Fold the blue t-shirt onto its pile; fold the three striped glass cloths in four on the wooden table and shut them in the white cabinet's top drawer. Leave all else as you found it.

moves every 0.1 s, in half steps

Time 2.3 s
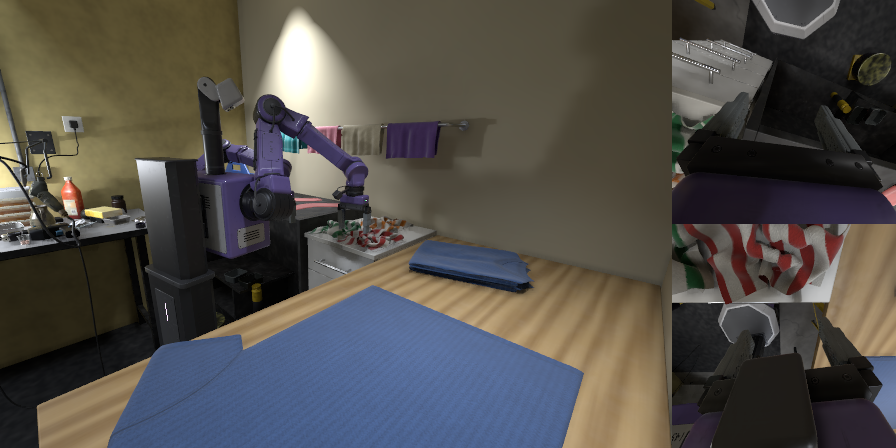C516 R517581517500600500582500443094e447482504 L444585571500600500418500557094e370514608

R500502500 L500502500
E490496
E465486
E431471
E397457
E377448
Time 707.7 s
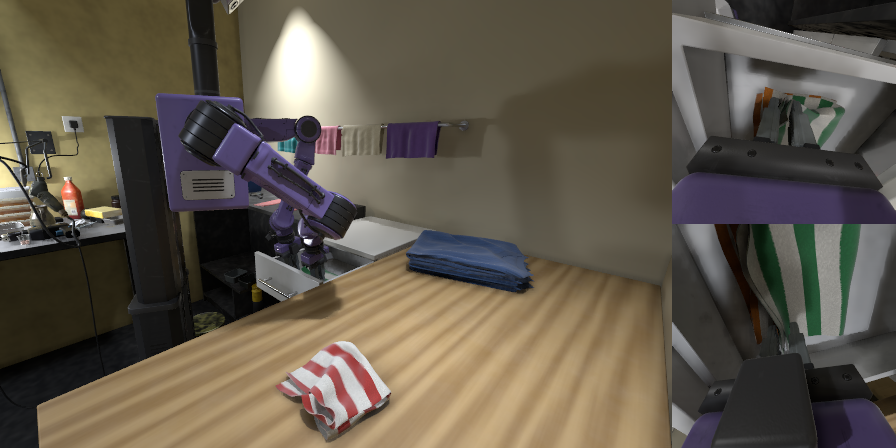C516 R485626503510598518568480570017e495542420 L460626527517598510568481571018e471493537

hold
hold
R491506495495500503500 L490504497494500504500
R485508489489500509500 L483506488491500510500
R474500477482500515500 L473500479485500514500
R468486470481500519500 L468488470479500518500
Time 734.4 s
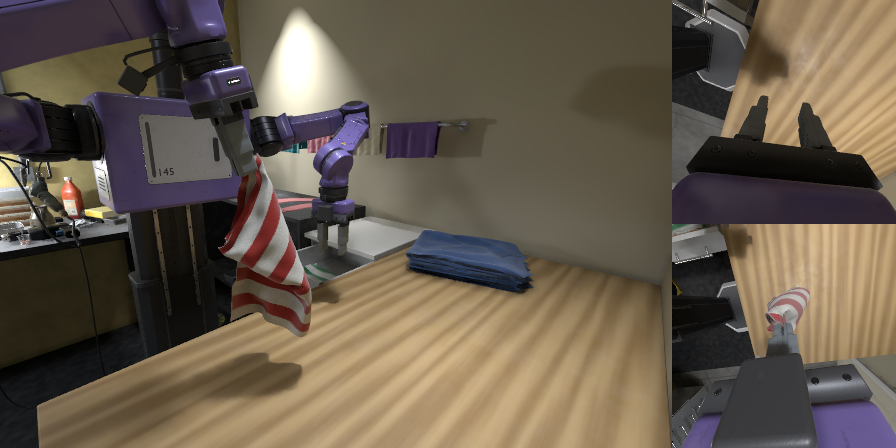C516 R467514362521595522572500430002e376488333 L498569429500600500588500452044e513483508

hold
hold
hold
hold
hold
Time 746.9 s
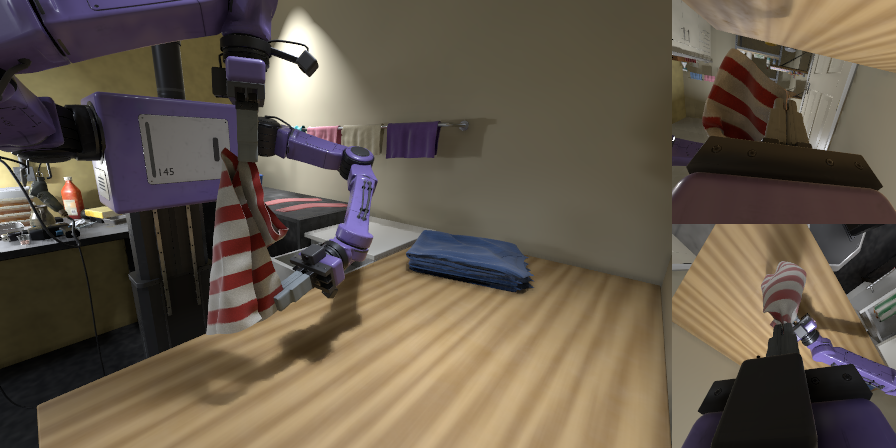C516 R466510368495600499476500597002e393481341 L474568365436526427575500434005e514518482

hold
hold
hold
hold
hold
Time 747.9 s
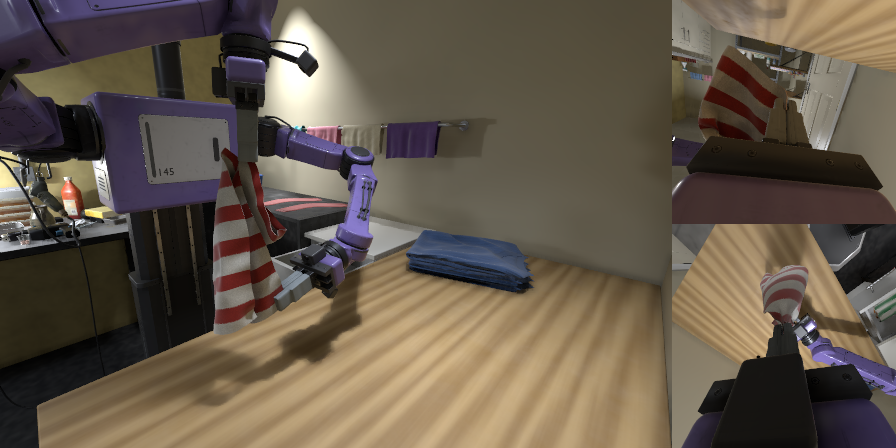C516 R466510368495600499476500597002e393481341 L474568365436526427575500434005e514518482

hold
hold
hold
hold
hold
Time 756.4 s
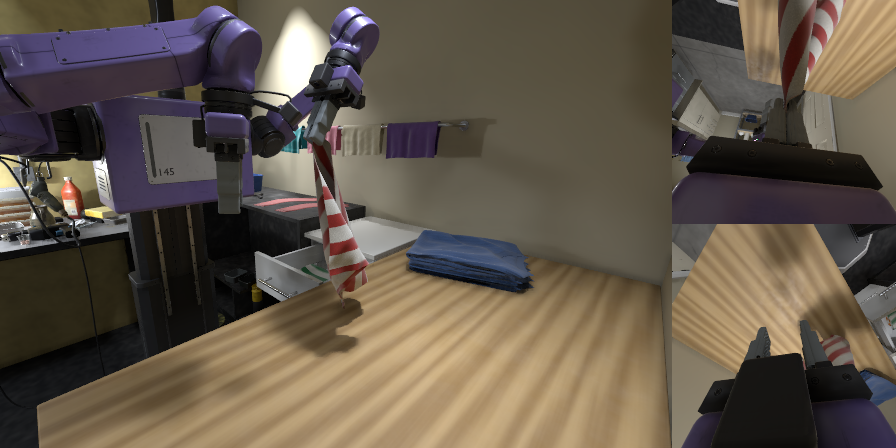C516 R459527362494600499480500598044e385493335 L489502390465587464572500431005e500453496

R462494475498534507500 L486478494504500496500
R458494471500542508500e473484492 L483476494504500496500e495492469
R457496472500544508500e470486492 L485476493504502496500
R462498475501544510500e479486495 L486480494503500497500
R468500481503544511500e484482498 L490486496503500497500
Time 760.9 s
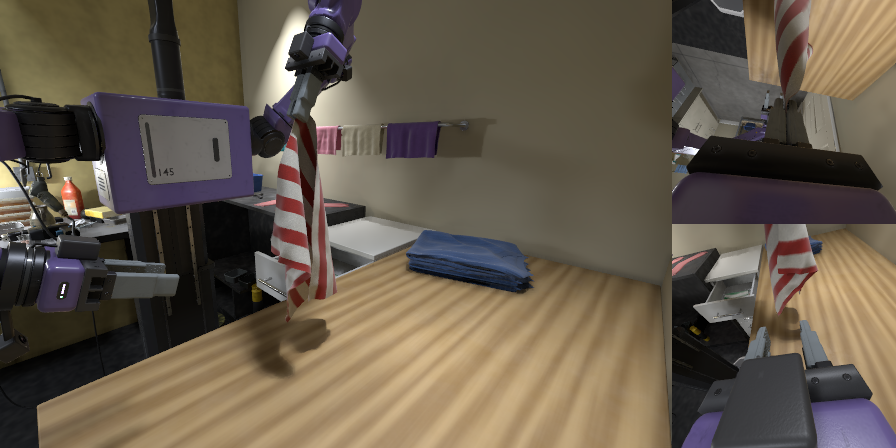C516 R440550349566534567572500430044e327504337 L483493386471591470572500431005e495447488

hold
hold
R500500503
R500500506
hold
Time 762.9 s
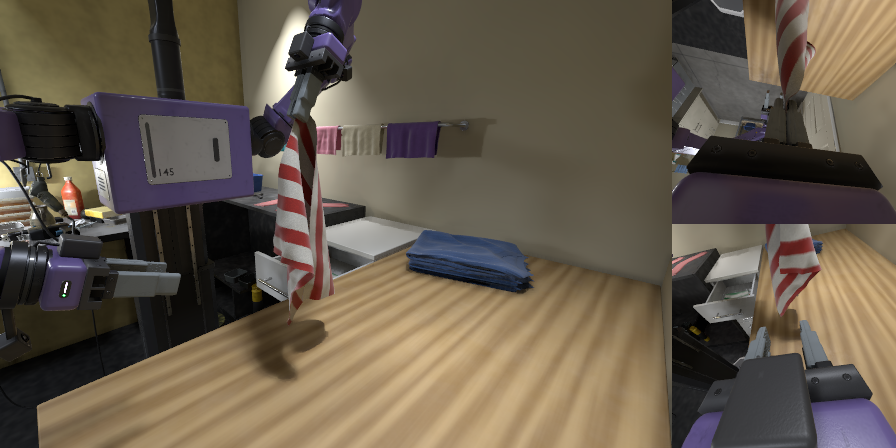C516 R441550349565534567572500430044e327504337 L483493386471591470572500431005e495447488

hold
hold
hold
hold
hold
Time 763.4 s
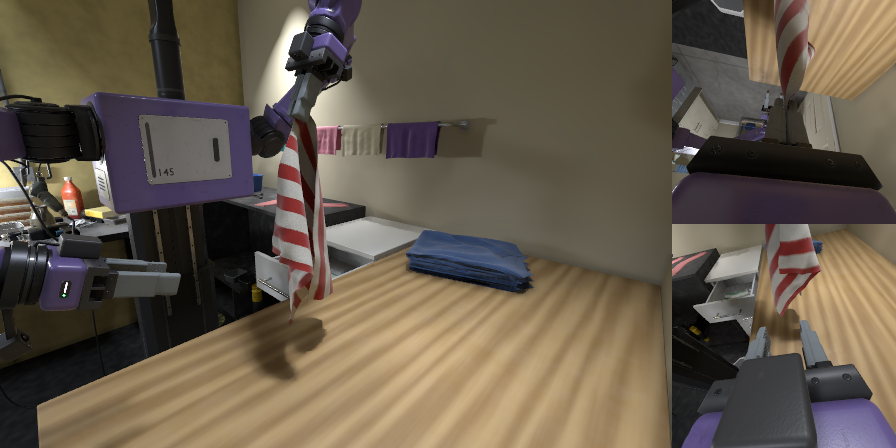C516 R441550349565534567572500430044e327504337 L483493386471591470572500431005e495447488

hold
hold
hold
hold
hold
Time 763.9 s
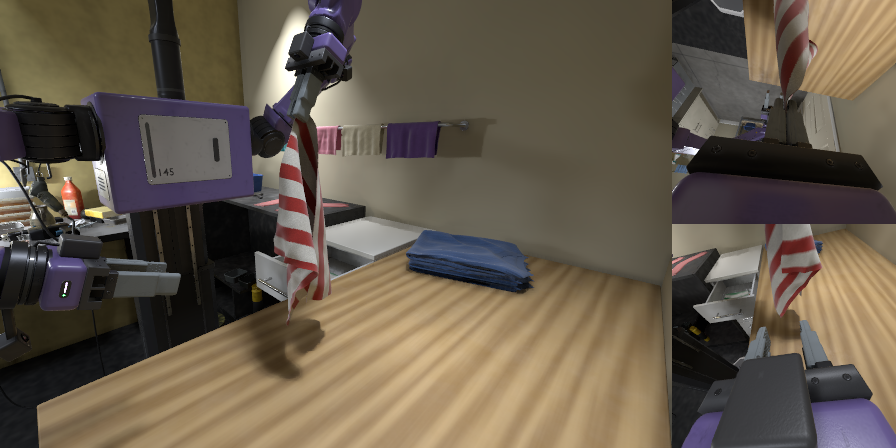C516 R441550349565534567572500430044e327504337 L483493386471591470572500431005e495447488

hold
hold
hold
hold
hold
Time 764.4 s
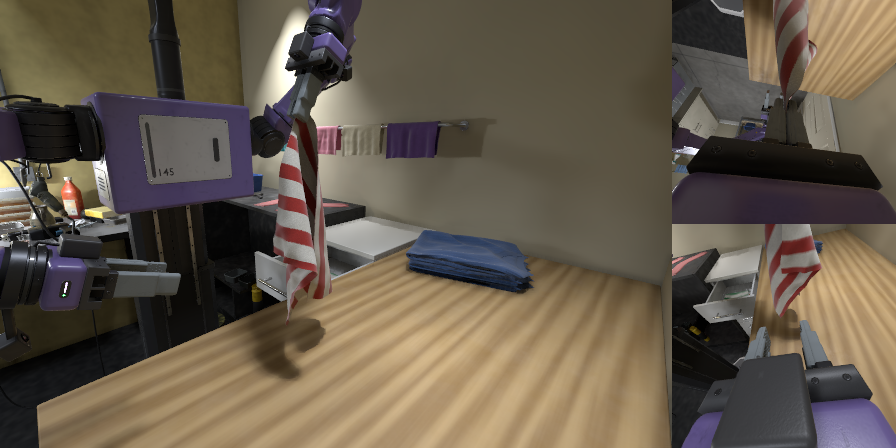C516 R441550349565534567572500430044e327504337 L483493386471591470572500431005e495447488

hold
hold
hold
hold
hold
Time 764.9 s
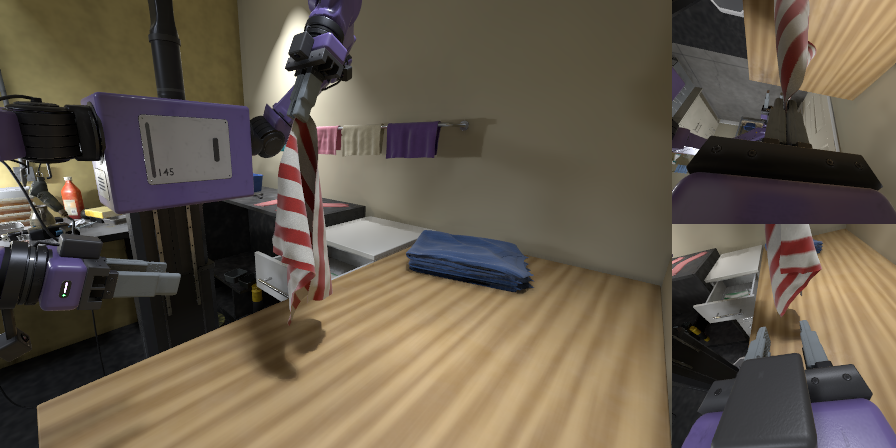C516 R441550349565534567572500430044e327504337 L483493386471591470572500431005e495447488

hold
hold
hold
hold
hold
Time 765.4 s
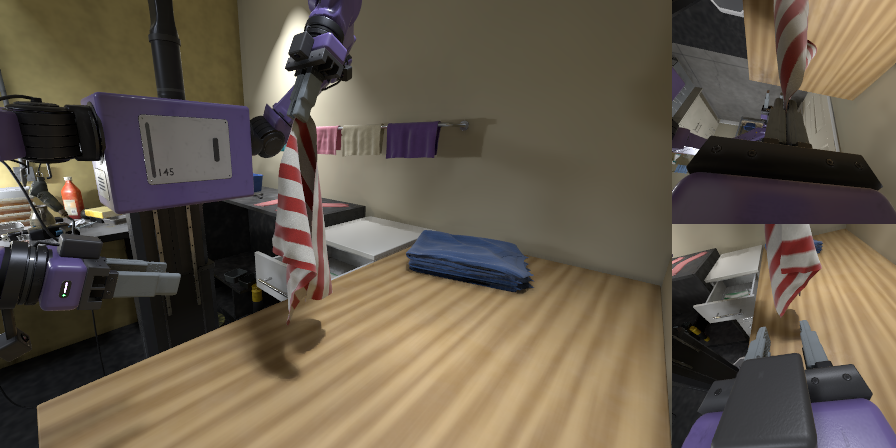C516 R441550349566534567572500430044e327504337 L483493386471591470572500431005e495447488

hold
hold
hold
hold
hold
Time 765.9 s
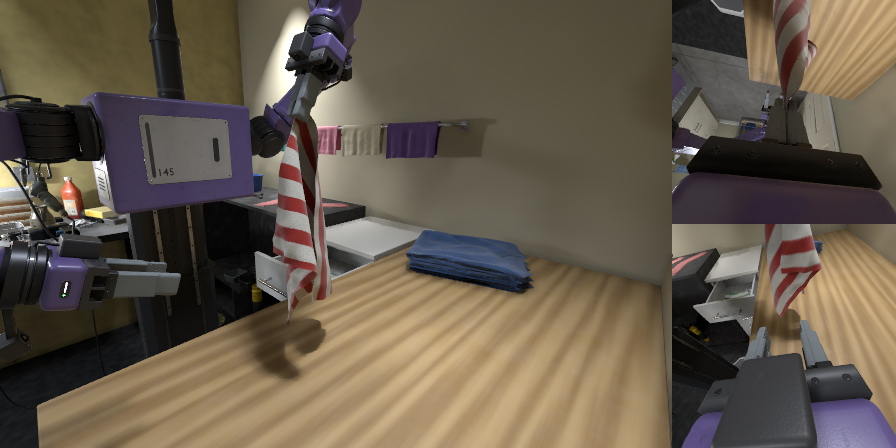C516 R441550349565534567572500430044e327504337 L483493386471591470572500431005e495447488

hold
hold
hold
hold
hold
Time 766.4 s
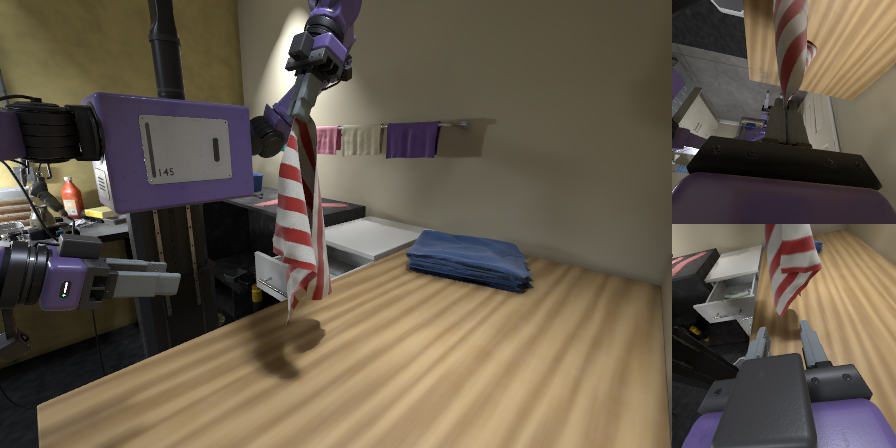C516 R441550349565534567572500430044e327504337 L483493386471591470572500431005e495447488

hold
hold
hold
hold
hold
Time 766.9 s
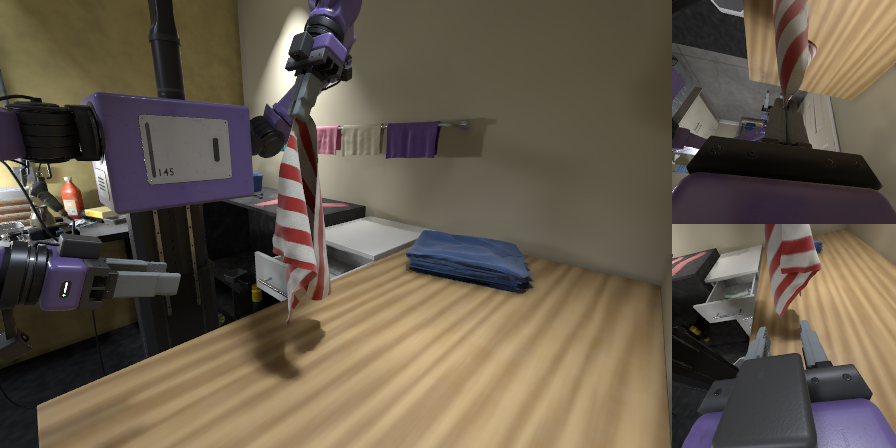C516 R441550349565534567572500430044e327504337 L483493386471591470572500431005e495447488

hold
hold
hold
hold
hold
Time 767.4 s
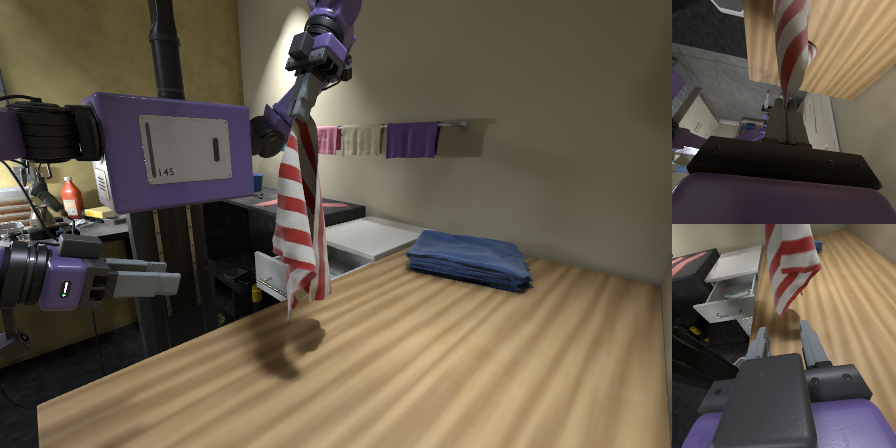C516 R441550349565534567572500430044e327504337 L483493386471591470572500431005e495447488

hold
hold
hold
hold
hold
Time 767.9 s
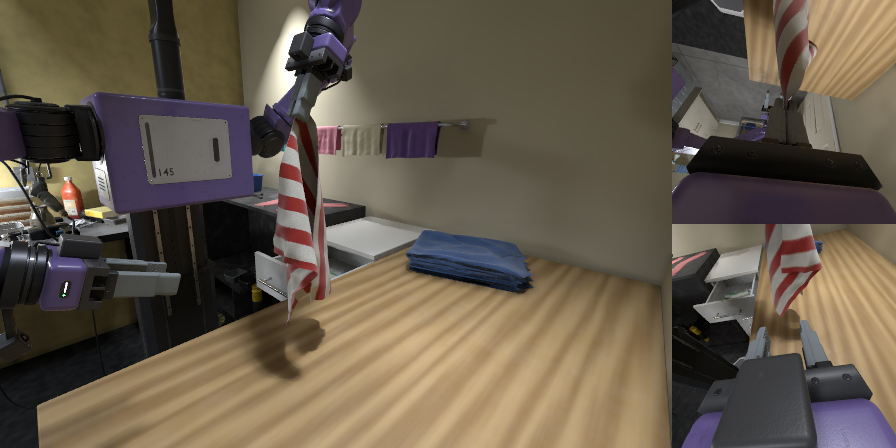C516 R441550349565534567572500430044e327504337 L483493386471591470572500431005e495447488

hold
hold
hold
hold
hold
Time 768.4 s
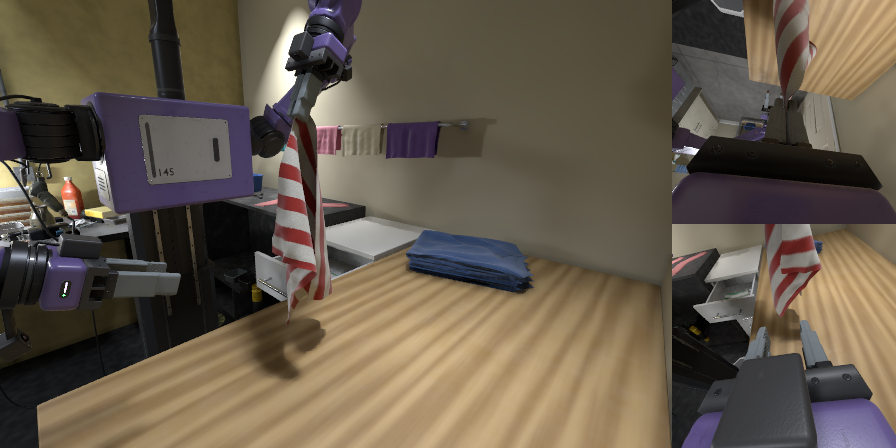C516 R441550349565534567572500430044e327504337 L483493386471591470572500431005e495447488

hold
hold
hold
hold
hold
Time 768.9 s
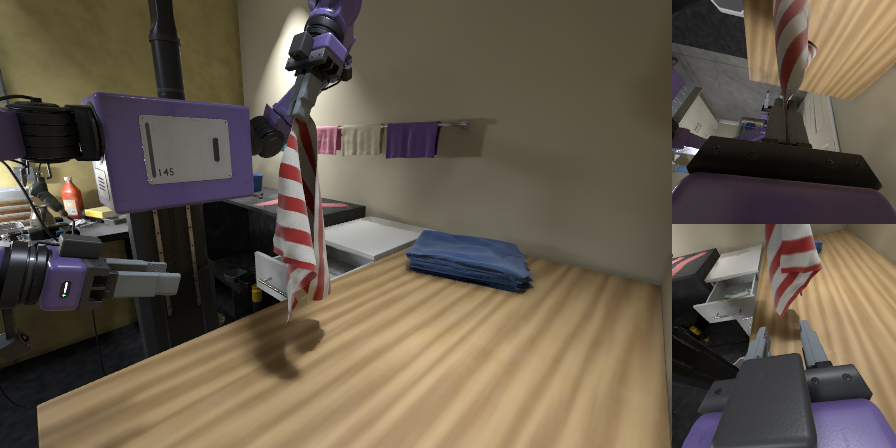C516 R441550349565534567572500430044e327504337 L483493386471591470572500431005e495447488

hold
hold
R500500508501504499486 L499502504500494500500
R501500516503510497500 L497502506500488500500
R504498524503516494500 L496502507500478500500
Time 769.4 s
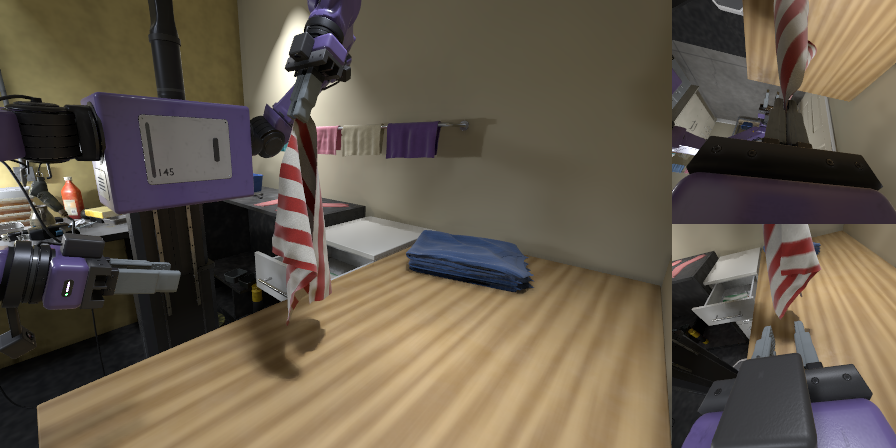C516 R441550351568533566570500428030e326504338 L483493386472591469575500433005e494447489

R507496530504522493500 L491500508499470499500
R509494536506526492500 L491500508499466499500
R512496538506528492500 L491500508499464499500
R514496537506526492500 L493500507500464500500
R516496537507526490500 L494500506500464500500
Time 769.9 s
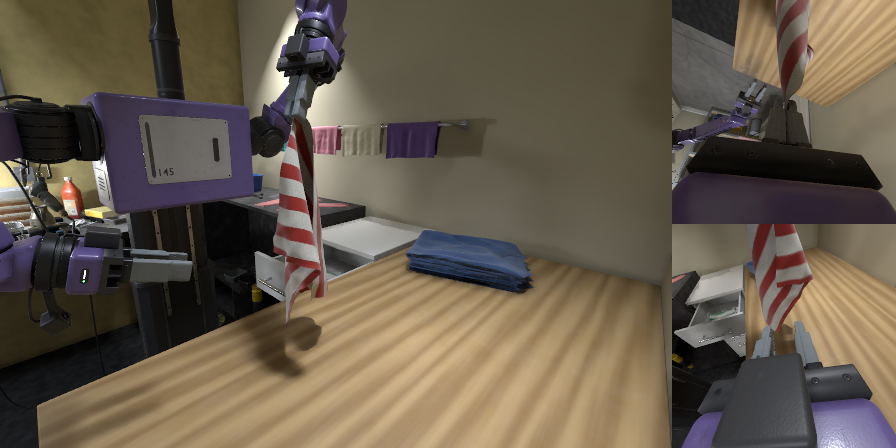C516 R443549357579527554557499418030e321504341 L482493387480591463588500452005e490443493

R518496536507526490500 L494502506500464500500
R521496536507528490500 L493502507500464500500e487490501
R521496536504528490500 L494502508500464500500e494496500
R523496536503526492500 L494500508500464500500e501500499
R525496537502526493500 L496500507500464500500e501500496
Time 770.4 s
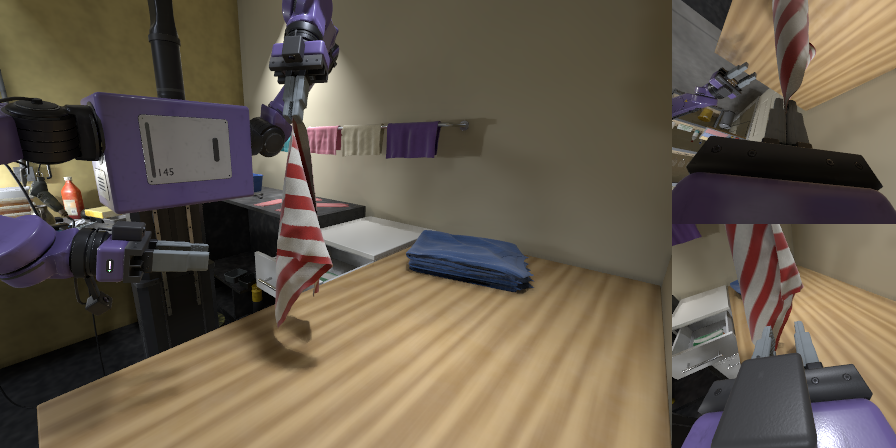C516 R448548364590519539540500408030e319505342 L481493388490591459597500476005e486440496

R526496536502524493500 L496500507500464500500e501500496
R522498534502522493500 L496502507500470500500e502502493
R516500531501516496500 L496500507500476500500e503502492
R514500534501512496500 L497500506500482500500e503500489
R512500527501512496500 L497500506500482500500e503500489
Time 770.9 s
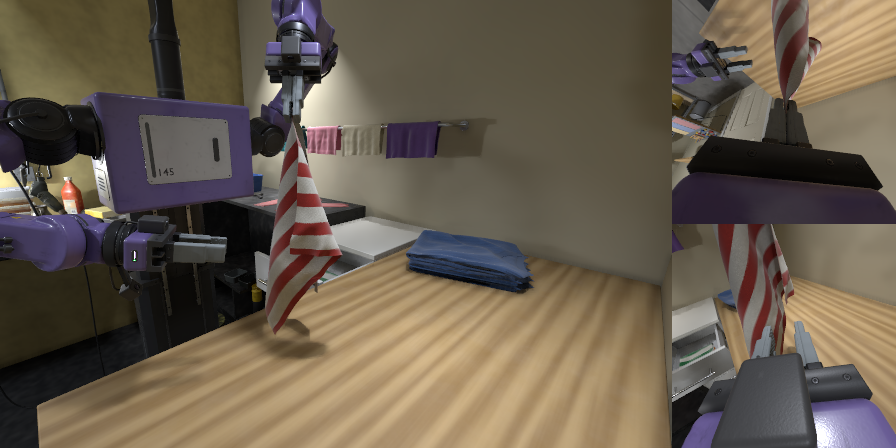C516 R454547371595515526527500404030e320515343 L480493389499591458600500499005e485440498

R517500526500516494500 L497502506500478500500e502500487
R518500522500524494500e500634572 L496502507499474499500e502500487
R518498522500524494500e512610561 L496500507499472499500e502500487
R518498519501522496500e520580544 L496500507499476499500e503500486
R512498516501514496500e521550524 L497500506500484500500e503500486
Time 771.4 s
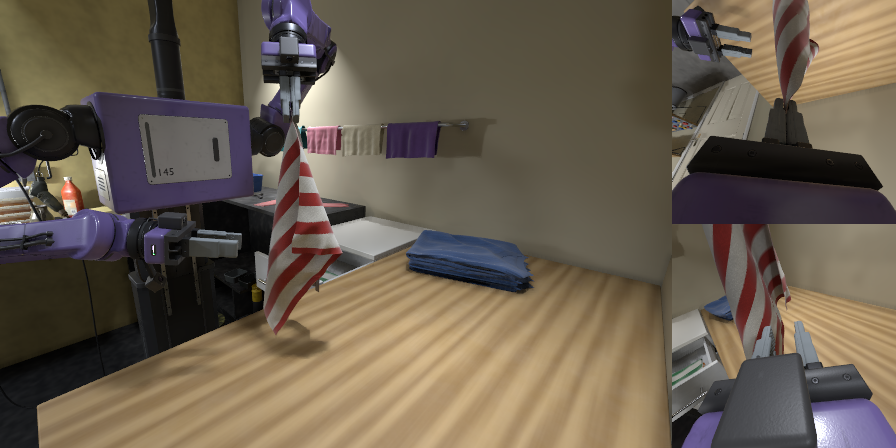C516 R458546376599511512513500401030e319539356 L480493390507590458599500517005e485439498

R507500510e517526509
Re511508497
hold
hold
hold
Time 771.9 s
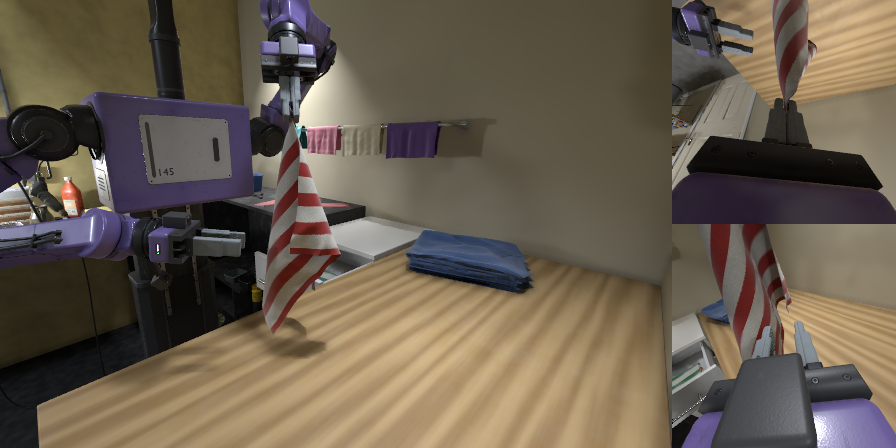C516 R459546376599511511511500401030e320542358 L480493390508591458598500518005e484439498

hold
hold
hold
R496502501
L497502503500498500500
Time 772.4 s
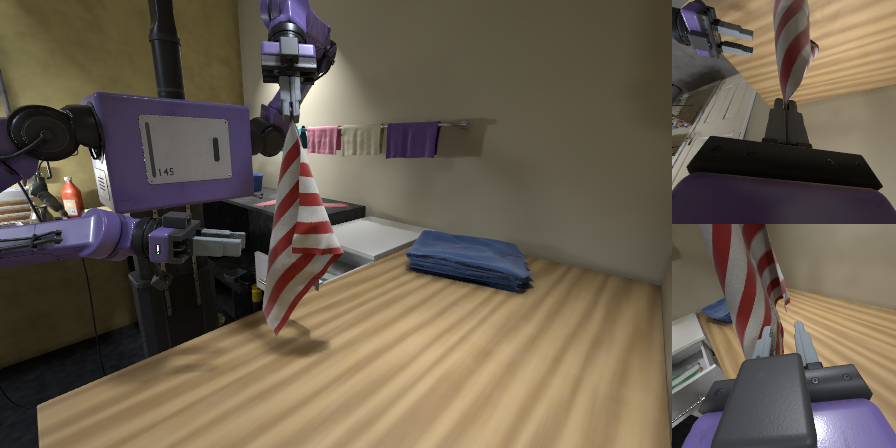C516 R459546376599511511511500401030e320542358 L480493390508591458598500518005e484439498

hold
R497502503
hold
hold
hold
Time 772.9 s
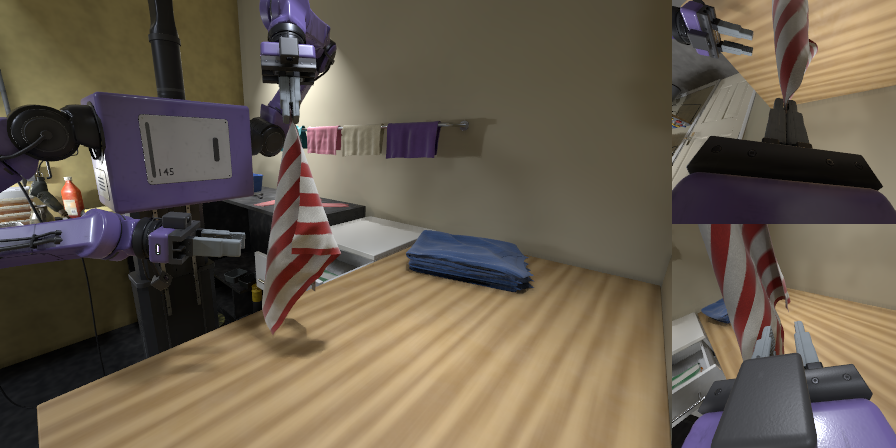C516 R459546376599511511511500401030e320542358 L480493390508591458598500519005e484439498

hold
hold
hold
hold
hold
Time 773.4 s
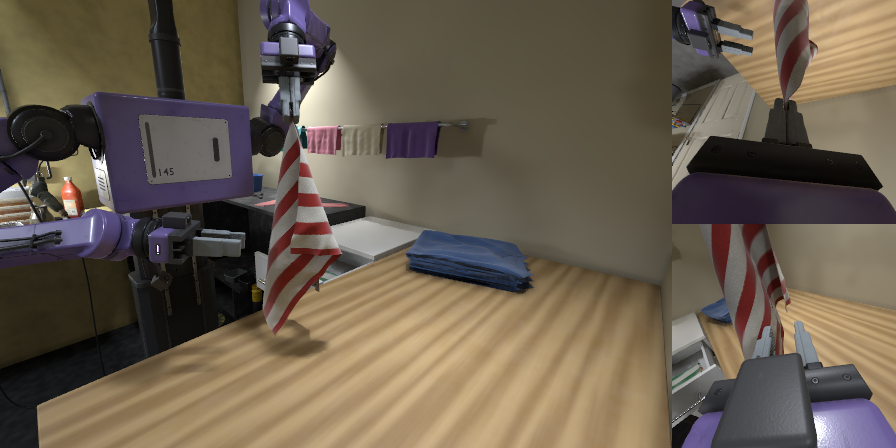C516 R459546376599511511511500401030e320542358 L480493390508591458598500519005e484439498

hold
hold
hold
hold
hold
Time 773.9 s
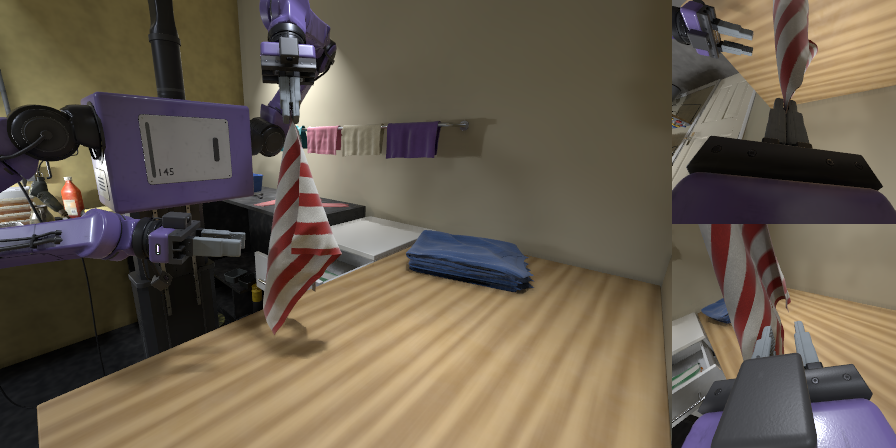C516 R459546376599511511511500401030e320542358 L480493390508591458598500519005e484439498

hold
hold
hold
hold
hold
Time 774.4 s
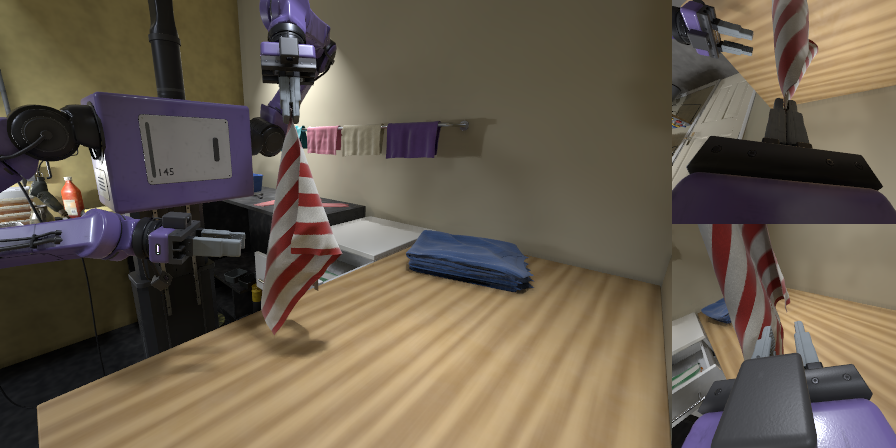C516 R459546376599511511511500401030e320542358 L480493390508591458598500519005e484439498

hold
hold
hold
hold
hold
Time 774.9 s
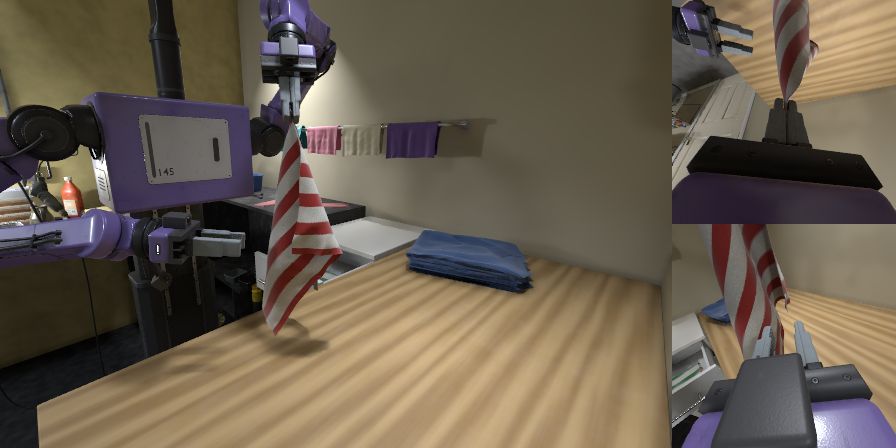C516 R459546376599511511511500401030e320542358 L480493390508591458598500519005e484439498

hold
hold
hold
hold
hold
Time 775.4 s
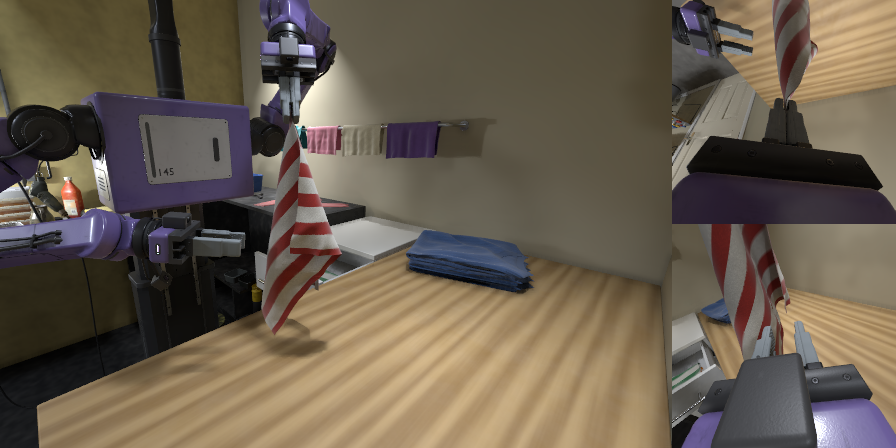C516 R459546376599511511511500401030e320542358 L480493390508591458598500519005e484439498

hold
hold
hold
hold
hold
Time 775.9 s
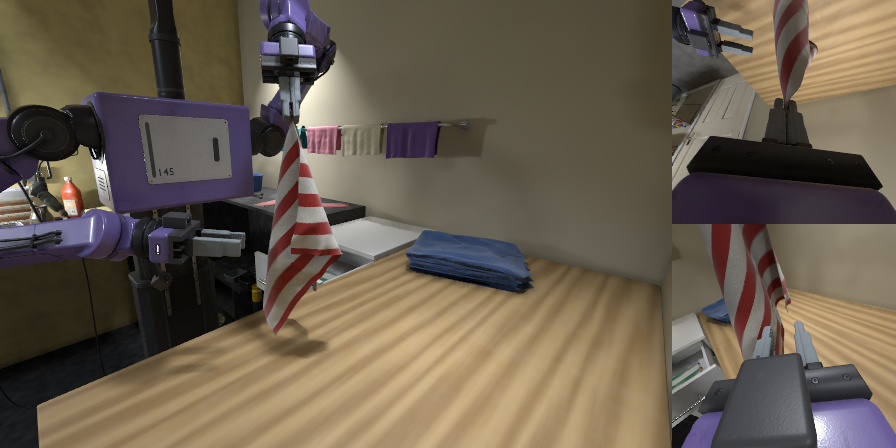C516 R459546376599511511511500401030e320542358 L480493390508591458598500519005e484439498

hold
hold
hold
R508502500500498500500
R524502496500494500500e540486455
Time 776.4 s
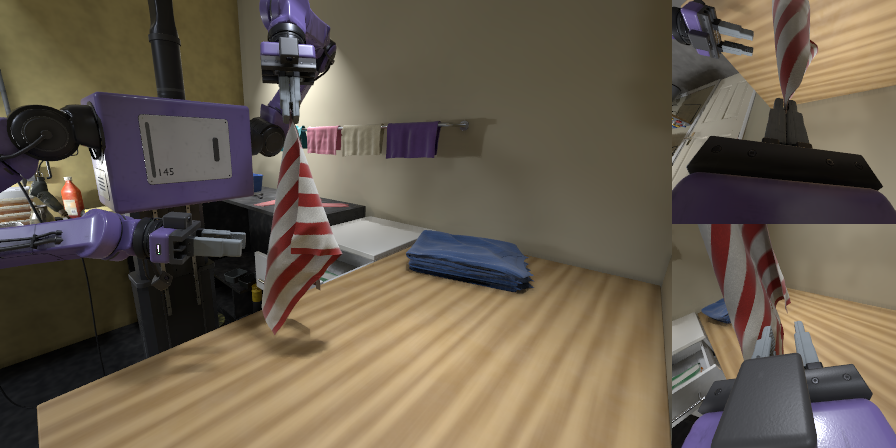C516 R460546376599510511511500401030e320542358 L480493390508591458598500519005e484439498

R545502495500488500500e566474430
R561504494500482500500
R569506497500482500500
R574506501500484500500
R573506510
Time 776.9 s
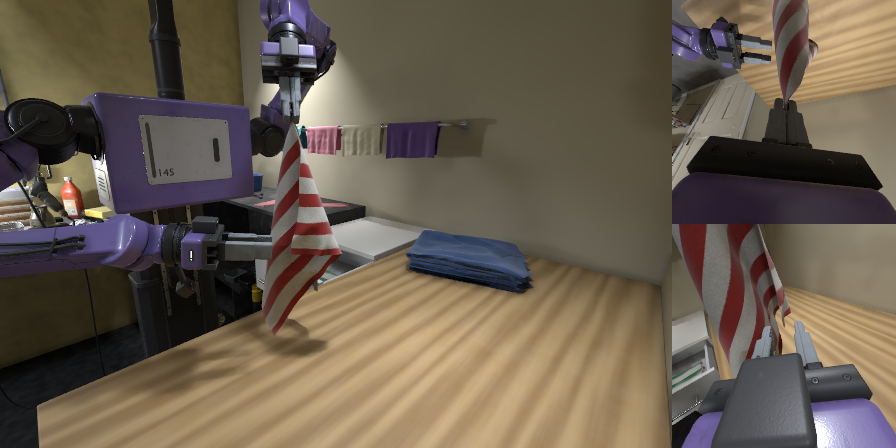C516 R472547375597510521521500402030e335538346 L480493390508591459598500519005e484439498

R572506517499494501500
R560508519499496501500
R546506519
R527506513
L497500503
